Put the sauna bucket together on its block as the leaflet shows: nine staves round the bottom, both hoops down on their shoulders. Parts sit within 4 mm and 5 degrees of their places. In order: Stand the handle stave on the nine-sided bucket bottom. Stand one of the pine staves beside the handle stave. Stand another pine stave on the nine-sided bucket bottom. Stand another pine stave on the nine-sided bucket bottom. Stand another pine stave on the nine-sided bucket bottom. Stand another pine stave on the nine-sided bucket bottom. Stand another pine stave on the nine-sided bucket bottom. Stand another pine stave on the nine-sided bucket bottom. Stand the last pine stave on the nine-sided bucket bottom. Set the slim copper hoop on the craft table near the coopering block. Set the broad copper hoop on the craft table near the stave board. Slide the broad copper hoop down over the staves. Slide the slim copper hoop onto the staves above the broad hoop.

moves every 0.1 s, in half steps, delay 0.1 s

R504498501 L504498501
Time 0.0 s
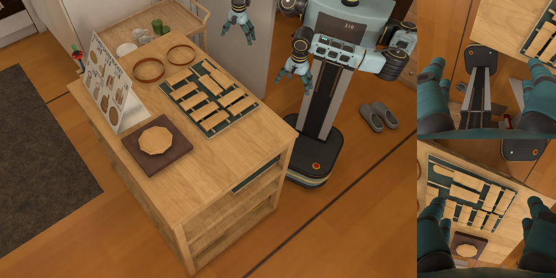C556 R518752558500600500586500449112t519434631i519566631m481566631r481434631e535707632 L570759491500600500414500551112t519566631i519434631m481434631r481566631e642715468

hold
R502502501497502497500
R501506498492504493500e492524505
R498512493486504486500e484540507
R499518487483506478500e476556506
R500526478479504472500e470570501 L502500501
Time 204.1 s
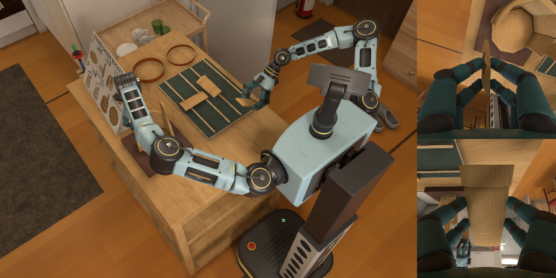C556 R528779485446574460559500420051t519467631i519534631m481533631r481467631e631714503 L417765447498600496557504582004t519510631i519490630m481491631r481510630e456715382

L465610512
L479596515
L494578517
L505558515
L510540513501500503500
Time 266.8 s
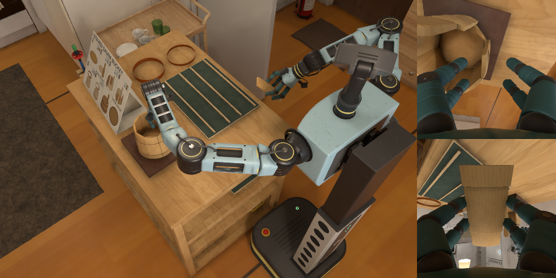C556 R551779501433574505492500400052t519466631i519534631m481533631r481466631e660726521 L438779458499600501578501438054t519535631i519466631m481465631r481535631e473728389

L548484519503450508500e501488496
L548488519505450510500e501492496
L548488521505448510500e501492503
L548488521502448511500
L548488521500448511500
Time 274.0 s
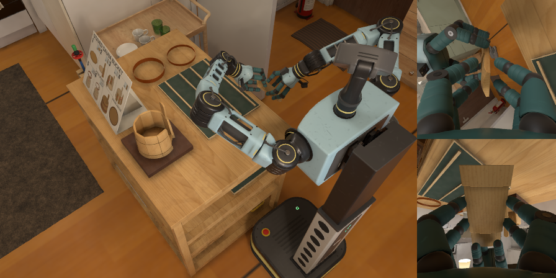C556 R551779501433574505492500400052t519466631i519534631m481533631r481466631e660726521 L539770502574567510433574507019t519517631i519482631m481481631r481518631e486714423

Lt500495500i500505500m500505500r500495500
Lt500495500i500505500m500505500r500495500
Lt500495500i500505500m500505500r500495500
Lt499500500i500505500m500505500r500495500
Lt500498499i500502499m500502499r500499499
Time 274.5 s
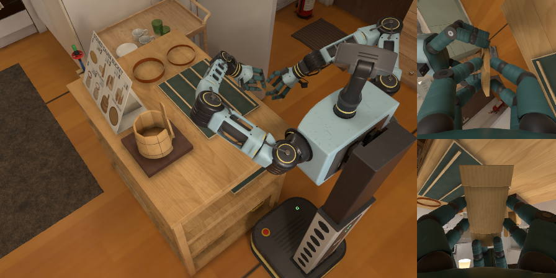C556 R551779501433574505492500400052t519466631i519534631m481533631r481466631e660726521 L539770502574567510433574507007t519511632i519488632m481487632r481511631e486714423

Lt500493496i500511495m500510495r500491495
Lt500486494i500519491m500518491r500482491
Lt500483492i500524487m500524487r500476487
Lr500477488
hold
hold
hold
L500500496
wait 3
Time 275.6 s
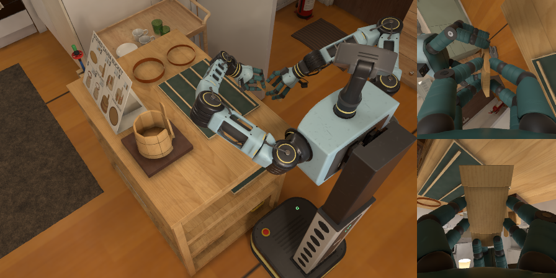C556 R551779501433574505492500400052t519466631i519534631m481533631r481466631e660726521 L539770502574567510433574507004t519509630i519489631m481489631r481509630e486714423

R501496498t500501500i500497500m500498500r500502500 L499496497
R501494498t500499500i500499500m500499500r500499500 L499494497
R501490498t500498500i500502500m500502500r500498500 L499490497
R503488497t500496500i500504500m500504500r500496500 L497488497
R512478496t500493500i500508500m500508500r500492500 L486484492501500503500
R523470496i500507500m500508500r500494500 L469482486502500505500
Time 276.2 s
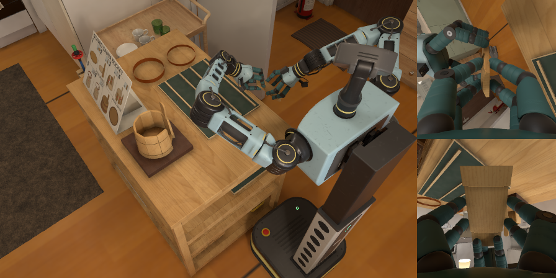C556 R551777501433574505492500400058t519463631i519537631m481536631r481463631e660726521 L538769502574567510433574507004t519509630i519489631m481489631r481509630e486714423

R536462506501496496500i500505500m500505500 L442488473503500514500
R546462520501490492500i500502500 L416500461502500522500
R544474547499480485500 L395510451504500529500e483474449
R536490572500472478500 L382514446502500533500
R530500589501466475500 L374518443503498536500e481484439
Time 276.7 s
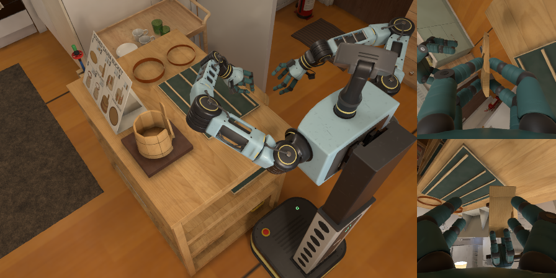C556 R558771506436577502498501400068t519458631i519542631m481542631r481459631e668725518 L524768496565575511424565508004t519509630i519489631m481489631r481509630e483711416

R528506594502464473500 L370518441503498537500e478496436
R535508587505462472500 L371518439503498537500e475510432
R544510575505462472500 L371518439502500539500e478514436
R555510558507462471500 L372518438502500539500e479520438
R566510545509462471500 L371518439502500539500t500486493i500524486e483522440
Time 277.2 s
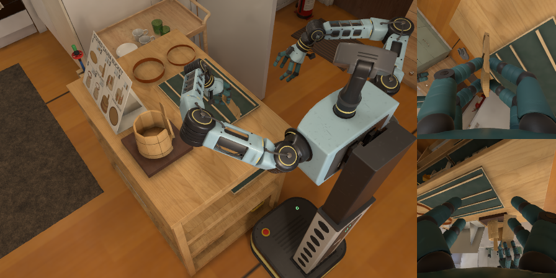C556 R565773523453587489523500403068t519458631i519542631m481542631r481458631e668725518 L499772485545588514411545508004t519509630i519489631m481489631r481509630e479710403

R578510532511462472500 L371520439502498539500e484524442
R586512521511462472500 L371520439502498539500e486528443
R593512508513464473500 L371520439502498539500
R594512502513466473500 L370522441503498537500
R581510497512470479500 L372524448502498535500
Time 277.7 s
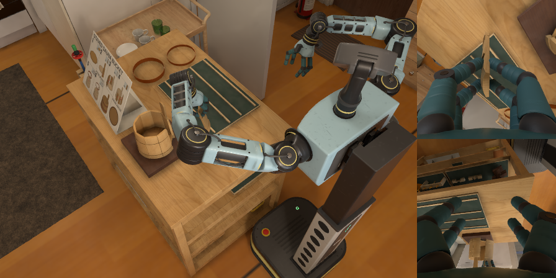C556 R581776529472595486547501412068t519458631i519542631m481542631r481458631e670725517 L473777473522596516402521508004t519509630i519490631m481489631r481509630e476715390

R562506496509478482500 L375528458502498529500e493526478
R539504498506486490500 L380534473500498522500e493530502
L389538487e495528519
L412534496500500504500e496520533
L435526501500500500500
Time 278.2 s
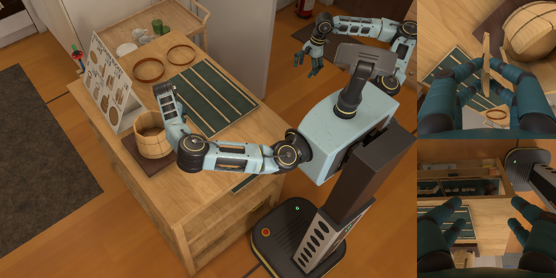C556 R591777529482598488558501419068t519458631i519542631m481542631r481458631e675726514 L449783466507598516400506507004t519509630i519490631m481489631r481509630e474720386

L461516500
hold
hold
hold
hold
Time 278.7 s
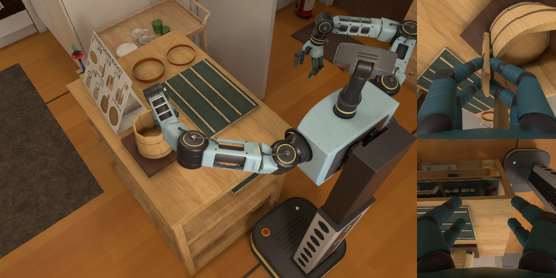C556 R591777529482598488558500419068t519458631i519542631m481542631r481458631e675726514 L442786467508598516400507507004t519509630i519489631m481489631r481509630e474722390

hold
L498500499501500498500
L494500500501502492500
L489502500501504487500
L489504500501504487500
L491508501
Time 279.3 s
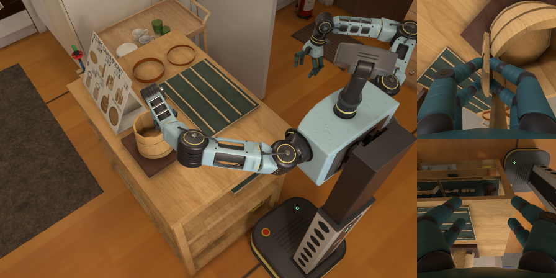C556 R591777529482598488558500419068t519458631i519542631m481542631r481458631e675726514 L441786467512598516401511508003t519509630i519489631m481489631r481509630e474722392

L494510500500502496500
L496512499
L499512497
L501514498
L501514498
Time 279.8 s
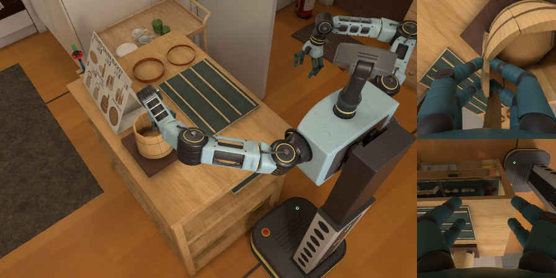C556 R591777529482598488558500419068t519458631i519542631m481542631r481458631e675726514 L440788467515598516401514510004t519509630i519489631m481489631r481509630e474724395

L501514498
L501514498
L501514498
L503512499
hold
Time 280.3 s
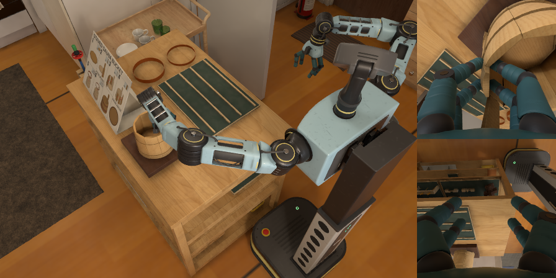C556 R591777529482598488558500419068t519458631i519542631m481542631r481458631e675726514 L439792467515598516401514510004t519509630i519489631m481489631r481509630e474725395

hold
hold
hold
Lt500486494r499479489
hold
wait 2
